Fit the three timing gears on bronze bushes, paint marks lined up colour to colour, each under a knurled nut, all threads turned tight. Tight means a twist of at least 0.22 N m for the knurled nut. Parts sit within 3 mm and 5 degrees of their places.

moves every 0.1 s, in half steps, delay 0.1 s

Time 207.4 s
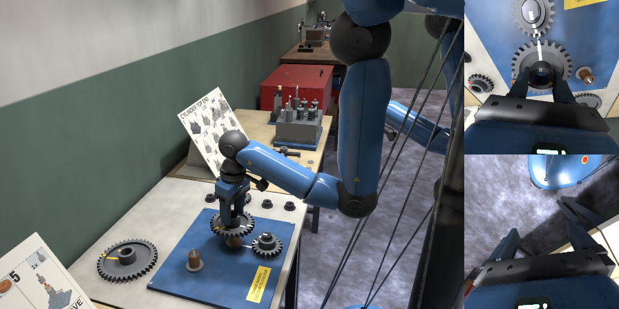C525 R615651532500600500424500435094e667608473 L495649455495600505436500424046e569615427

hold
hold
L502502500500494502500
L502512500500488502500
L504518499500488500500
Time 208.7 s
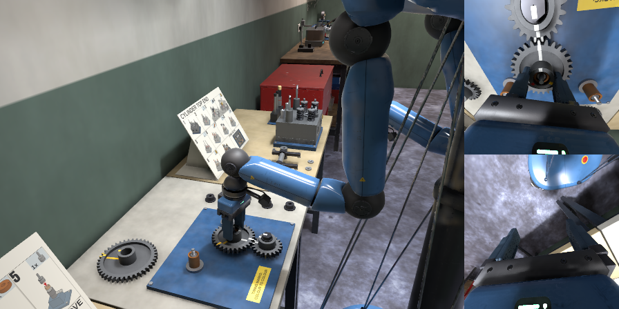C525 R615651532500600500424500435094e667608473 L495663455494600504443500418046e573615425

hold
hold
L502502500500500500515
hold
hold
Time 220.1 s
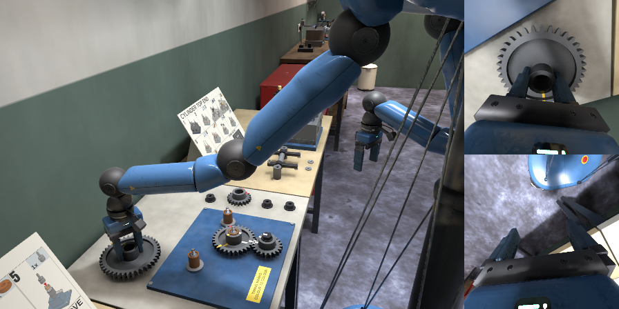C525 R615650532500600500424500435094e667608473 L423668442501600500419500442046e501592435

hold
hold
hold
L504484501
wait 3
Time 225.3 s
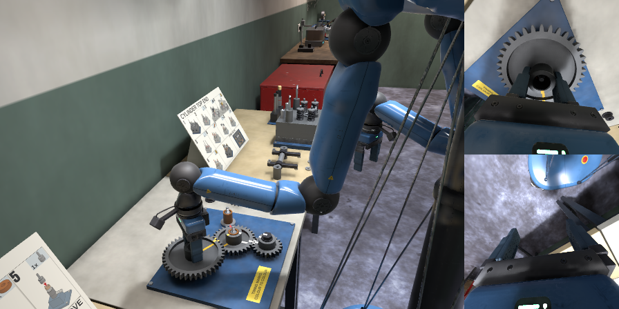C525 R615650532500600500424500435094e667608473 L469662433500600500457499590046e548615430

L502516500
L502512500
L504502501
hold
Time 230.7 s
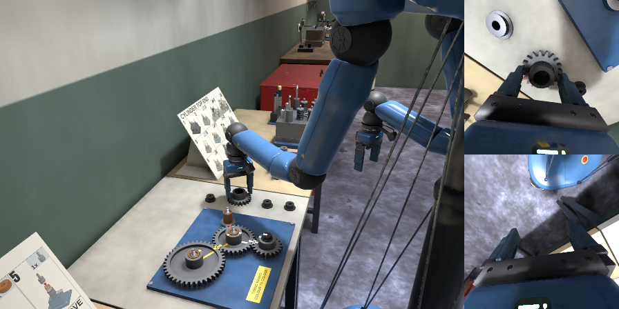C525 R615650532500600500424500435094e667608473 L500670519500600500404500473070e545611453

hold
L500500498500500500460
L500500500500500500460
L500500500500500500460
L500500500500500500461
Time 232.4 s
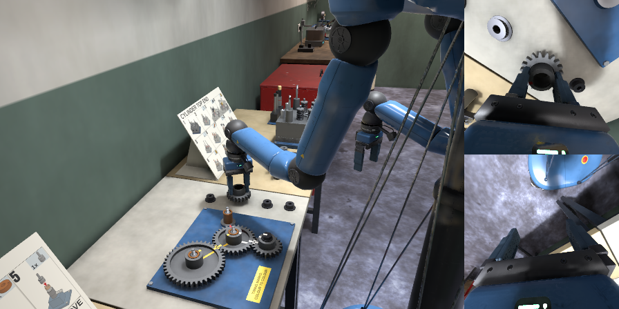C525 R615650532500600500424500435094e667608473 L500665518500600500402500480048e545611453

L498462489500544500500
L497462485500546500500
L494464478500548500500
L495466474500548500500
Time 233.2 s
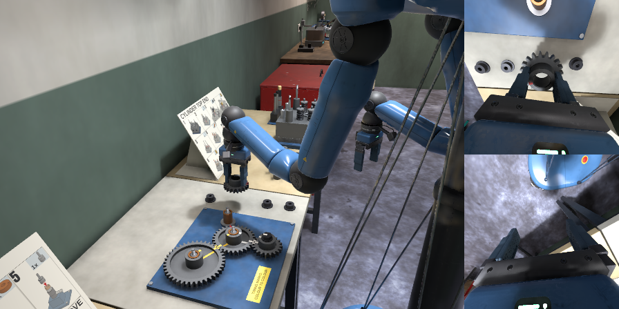C525 R615650532500600500424500435094e667608473 L498651509501600500412501548048e546612449

L492488462500548500500
L492492460500548502500
L492494462500550502500
L492496462500550500500
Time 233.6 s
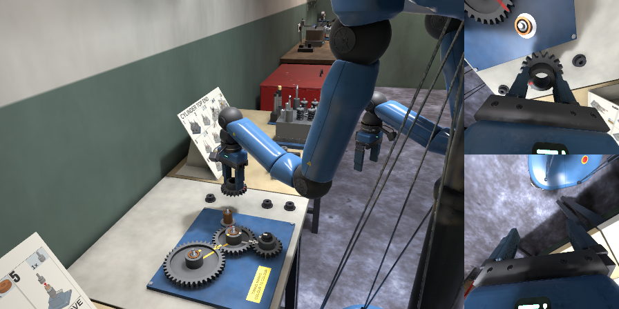C525 R615650532500600500424500435094e667608473 L495649500500600500440500580048e548614443

L492496462500548500500
L492496462500548500500
L492496462500548500500
L492496462500548500500
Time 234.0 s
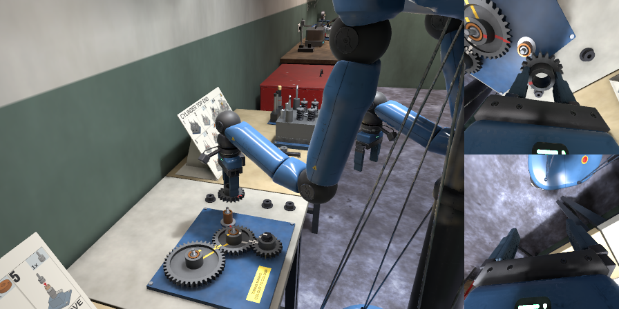C525 R615650532500600500424500435094e667608473 L493649492500600500470500595048e550614440

L493496464500544500500
L492496468500540500500
L493496472500534500500
L497496477500528500500
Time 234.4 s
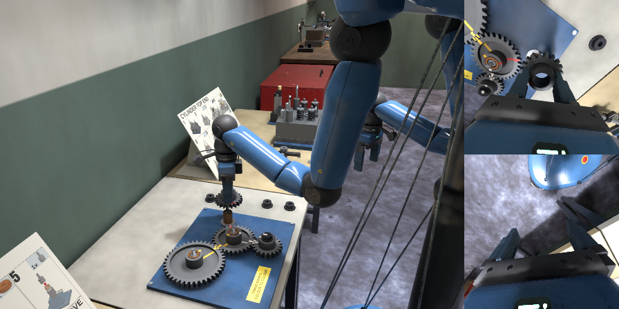C525 R615650532500600500424500435094e667608473 L491650484500600500504500600048e552615437

L497496483498520500500
L498496489498514500500
L499496496500508502500
hold
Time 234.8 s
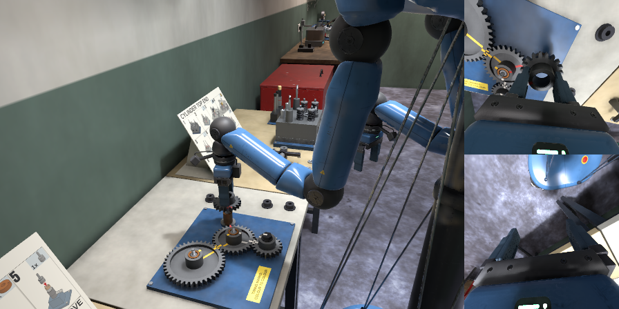C525 R615650532500600500424500435094e667608473 L491650480500600499521501598048e553615436

hold
L502506498
L502518498502500498500
L502524498
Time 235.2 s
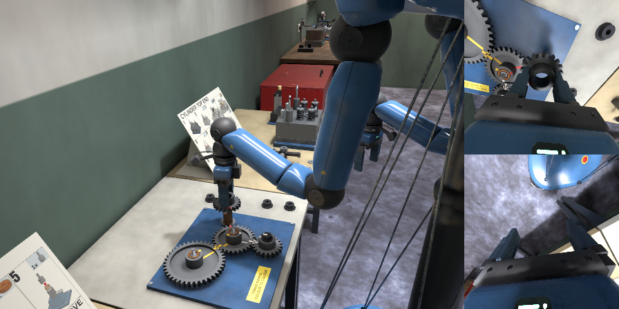C525 R615650532500600500424500435094e667608473 L491651480500600500522500598048e554615435

L500524500
L500524500
L502524500
L502524498
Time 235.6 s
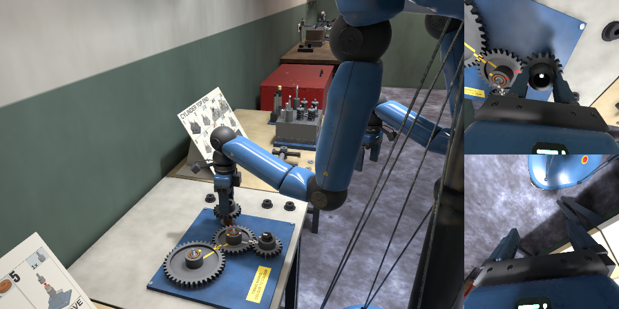C525 R615650532500600500424500435094e667608473 L491657480500600500522500598048e554615435

L502524500
L502522500
L500520500
L500510498
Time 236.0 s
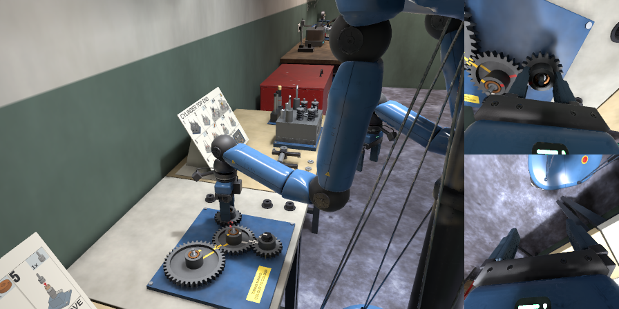C525 R615650532500600500424500435094e667608473 L491664480501600500522500598048e555615434

hold
hold
hold
L500500500500500500513
hold
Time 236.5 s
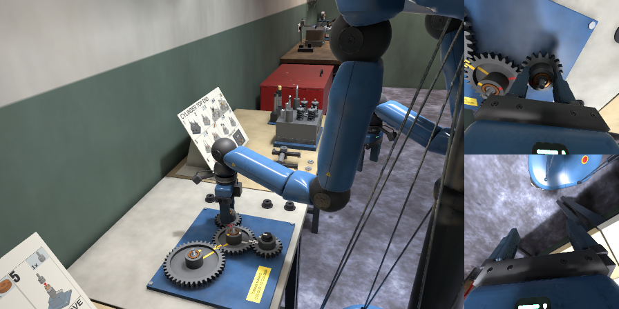C525 R615650532500600500424500435094e667608473 L491665480500600500522500598048e556615434

hold
hold
hold
hold
L502490500
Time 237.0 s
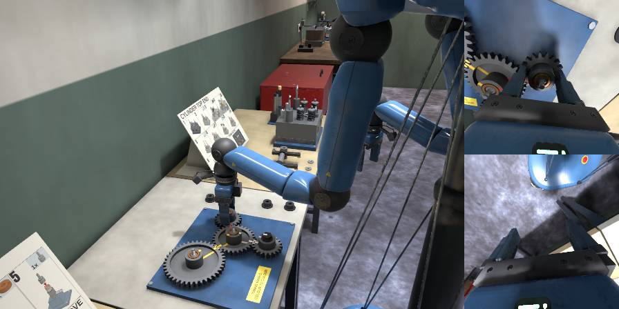C525 R615650532500600500424500435094e667608473 L491665480500600500522500598061e556615434

L502470498
L502452498500486500496
L500442500500464500500
L509446508500442500500
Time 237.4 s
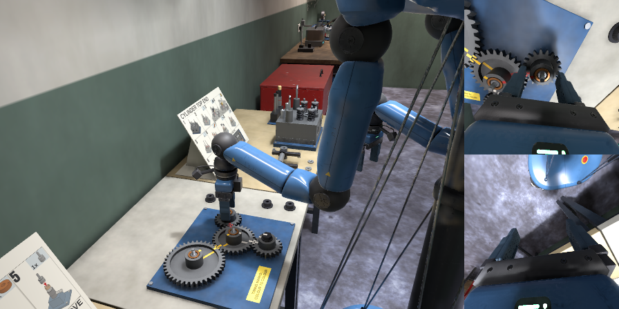C525 R615650532500600500424500435094e667608473 L491659480500600500517500598061e555615434

L521462519498428498500
L531480527498422498500
L538498532500418500500
L542510533500418500500
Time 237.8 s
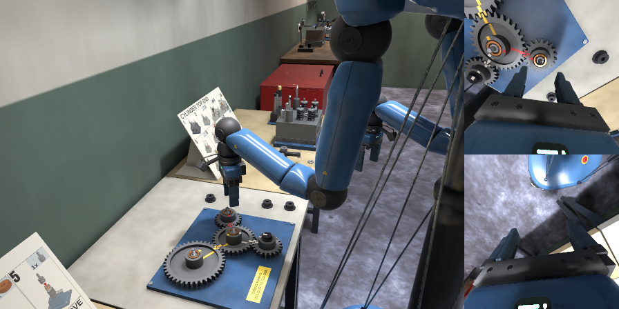C525 R615650532500600500424500435094e667608473 L496651484500600500459500591057e555615435

L540512533500418500500
L540512535500418500500
L540512535500418498500
L540512535500418498500
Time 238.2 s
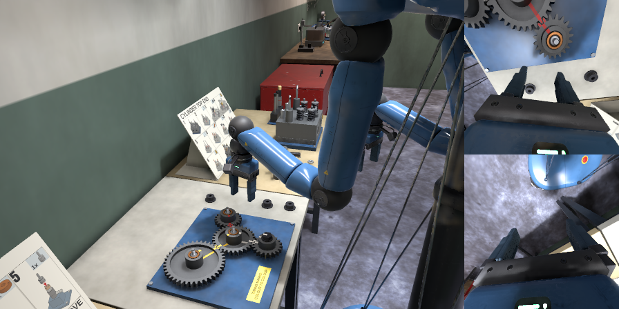C525 R615650532500600500424500435094e667608473 L504653491500600500417500556057e557615435

L540512533500418500500
L542510533500418500500
L542510533500418498500
L540512535502418498500
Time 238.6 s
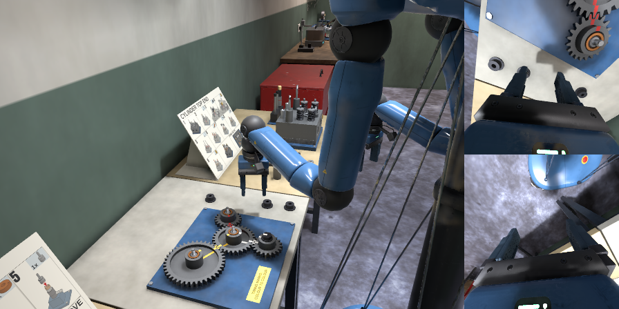C525 R615650532500600500424500435094e667608473 L515656500500600500401500488057e558615435

L538514534500418500500
L535520530500420500500
L528530524500422500500
L518534514500434498500
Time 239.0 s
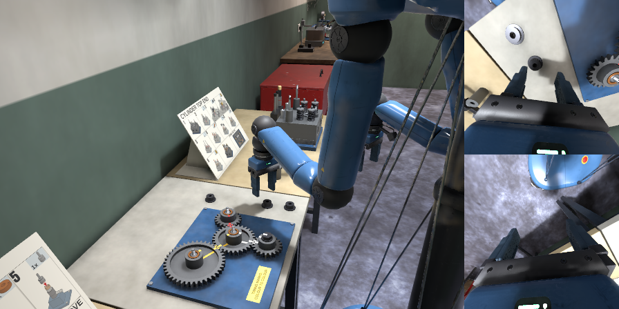C525 R615650532500600500424500435094e667608473 L522659506500600500421500438057e558615436

L507528506502452498500
L502518500502470500500
L500506500500488500500
hold
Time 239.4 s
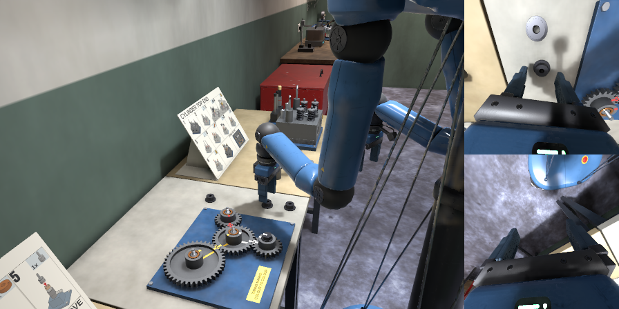C525 R615650532500600500424500435094e667608473 L524666508500600500451500413057e559615436

hold
hold
L500514500
L500528498
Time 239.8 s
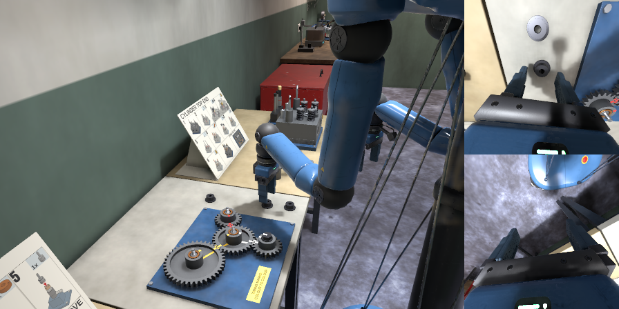C525 R615650532500600500424500435094e667608473 L524667508500600500451500413057e558615436

L500530498500500502500
L500528500
L500516500
L500504500
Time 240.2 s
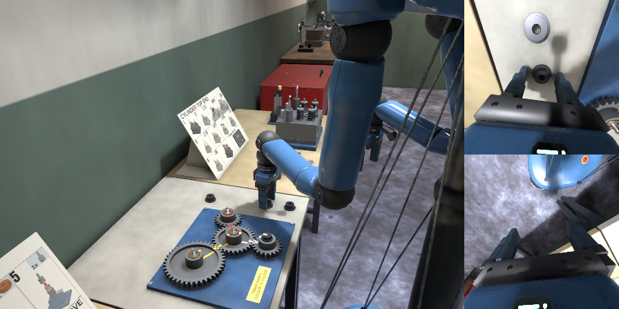C525 R615650532500600500424500435094e667608473 L524673508500600500451500413057e559615436

hold
L500500500500500500462
hold
L500500500
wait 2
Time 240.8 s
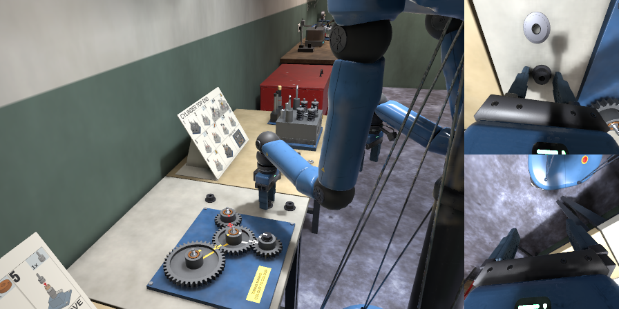C525 R615650532500600500424500435094e667608473 L524673508500600500451500413034e559615436

hold
hold
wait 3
L498484498500492500500
L497468493500480500500
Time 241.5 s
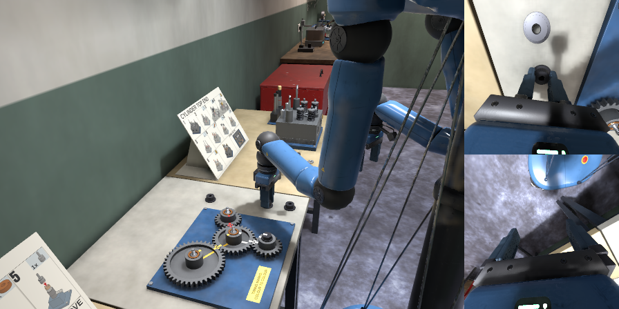C525 R615650532500600500424500435094e667608473 L524673508500600500451500413029e559615436

L493458486500458500500
L488452477500434500500
L483454466500422500500
L476462456500420500500
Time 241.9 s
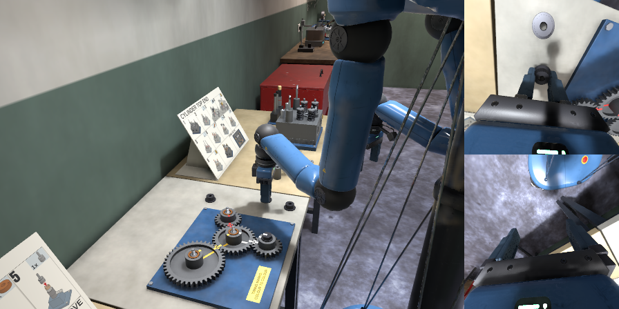C525 R615650532500600500424500435094e667608473 L523664505500600500482500402029e559615434

L473470452500418500500
L472478449500418500500
L470482447500418500500
L470486447498418500500
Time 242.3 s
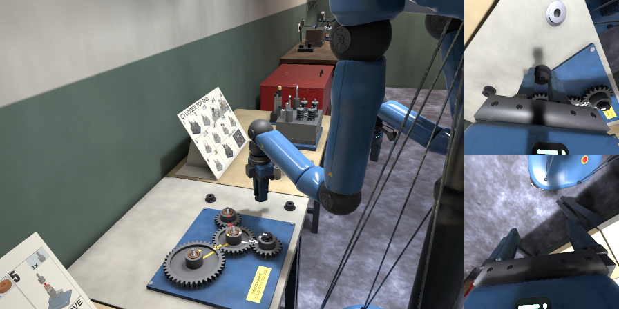C525 R615650532500600500424500435094e667608473 L516657493500600501551501414029e562616429

L470488447498418500500
L470490445500418500500
L472490445500418500500
L470488447498418500500
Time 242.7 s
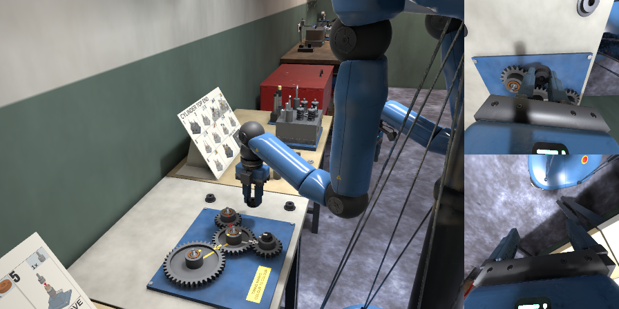C525 R615650532500600500424500435094e667608473 L510655482501600501589500454029e564615427

L470488445498418500500
L470490445500418502500
L470492447498420502500
L470492447498420500500
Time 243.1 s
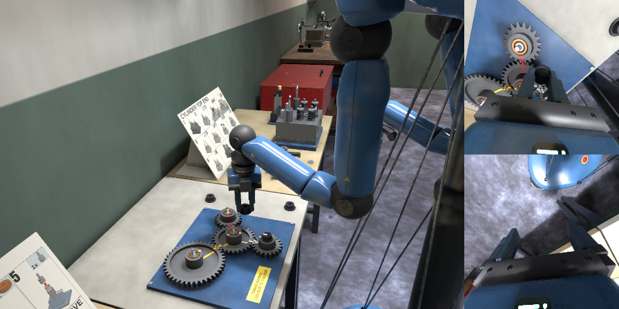C525 R615650532500600500424500435094e667608473 L503652468500600501597500524029e567615426

L470494447500420500500
L473498452500426502500
L479504463498442502500
L486508477498460500500
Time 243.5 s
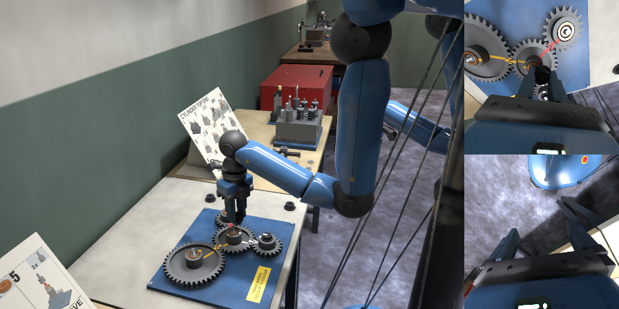C525 R615650532500600500424500435094e667608473 L497652457500600501568499574029e567615427

L494504489500480500500
hold
hold
hold
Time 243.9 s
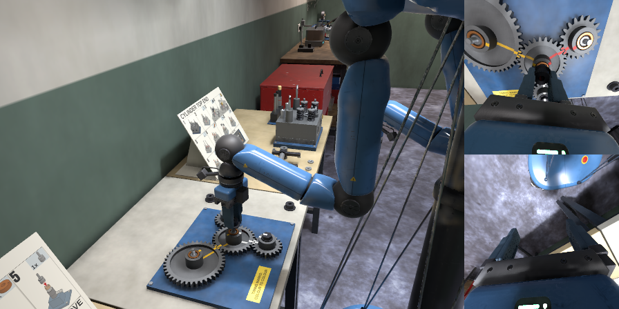C525 R615650532500600500424500435094e667608473 L495652455500600500557500582029e567615427

L502506502
L501512504
L500514502
L500514500
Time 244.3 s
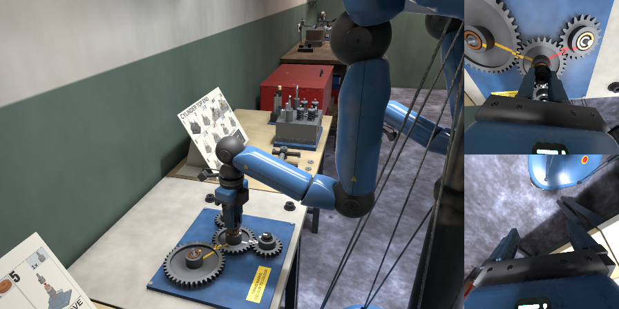C525 R615650532500600500424500435094e667608473 L495654456500600500557500582029e568615427

L500516500
L500514500
hold
L502504502
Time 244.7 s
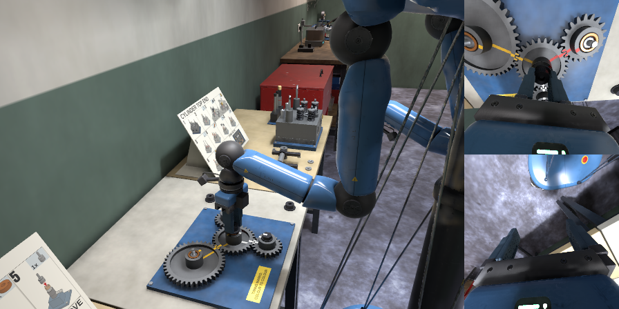C525 R615650532500600500424500435094e667608473 L495657455500600500557500582029e568615427

hold
hold
L502504500500550500500
L502504500500600500500
L502504500500616500500
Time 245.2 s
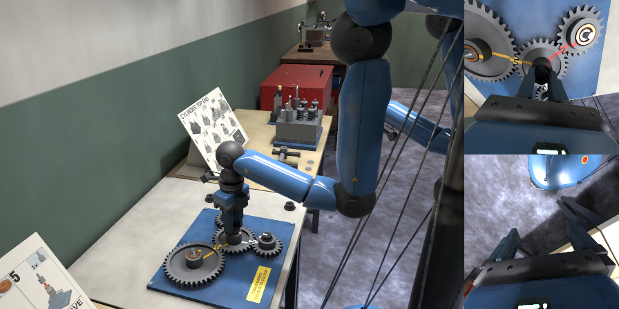C525 R615650532500600500424500435094e667608473 L495657455500600500577500564029e568615427

L502504502500618500500
L502502502500618500500
L502502500500618500500
L502502500500618500500
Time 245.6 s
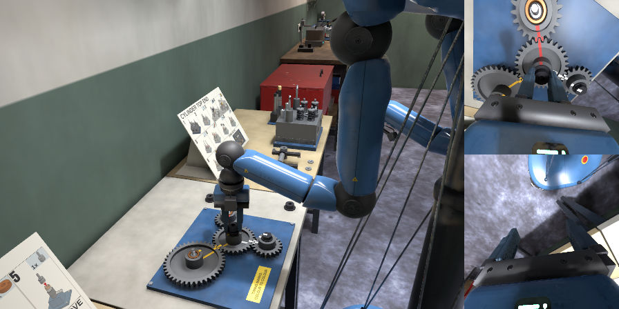C525 R615650532500600500424500435094e667608473 L495657455500600500598500480029e568615427

L502502500500618500500
L502502502500618500500
L502502502500618500500
L502502500500618498500
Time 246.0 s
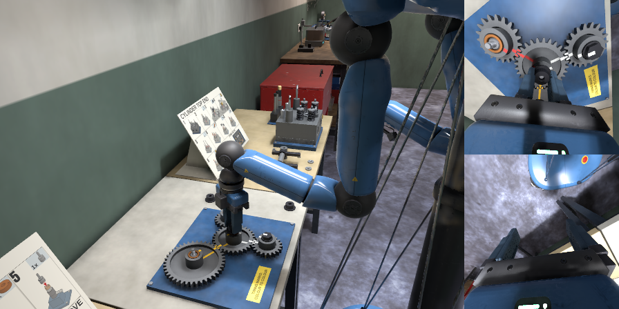C525 R615650532500600500424500435094e667608473 L495657455500600500546500411029e568615427

L502502500500618500500
L502502500500618500500
L502502500500618500500
L502502500500618500500
